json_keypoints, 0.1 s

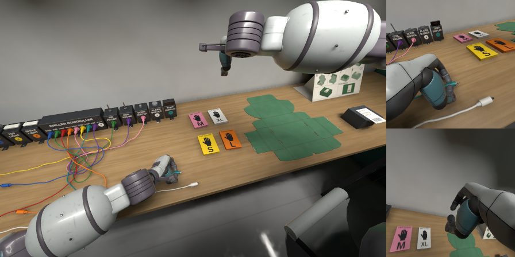R 661 -420 369, 29 -19 -94, 77 -53 35, 6, tips 24 40 133, 26 78 136, 9 54 93. L 509 -113 -2, -11 -40 -91, -96 27 0, 0, tips 25 -43 132, 27 -70 135, 9 -54 84. Base. Head -27 47. Camera 180 -36 655, 61 -31 -73, -45 -89 0
{"right": {"points": [626.2, -397.0, 481.6, 650.8, -413.4, 364.6, 670.9, -427.1, 373.6], "thumb": [24.1, 39.6, 133.1], "index": [26.4, 77.6, 135.9], "middle": [8.8, 54.2, 92.7]}, "left": {"points": [521.7, -65.0, 107.1, 499.0, -110.8, -1.9, 518.3, -116.2, -1.8], "thumb": [24.9, -43.0, 132.0], "index": [27.2, -70.3, 134.6], "middle": [9.0, -54.2, 83.7]}, "base": [0.0, 0.0, 0.000], "head": [-0.470, 0.821]}

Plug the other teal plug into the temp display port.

{"right": {"points": [626.9, -397.1, 481.2, 651.5, -413.5, 364.2, 671.4, -427.2, 373.2], "thumb": [23.5, 39.4, 133.2], "index": [26.4, 77.5, 135.8], "middle": [8.8, 54.3, 92.8]}, "left": {"points": [521.9, -64.8, 104.6, 499.6, -110.6, -4.4, 518.9, -116.0, -4.3], "thumb": [25.1, -52.5, 128.6], "index": [28.6, -61.5, 130.3], "middle": [9.0, -54.2, 80.3]}}
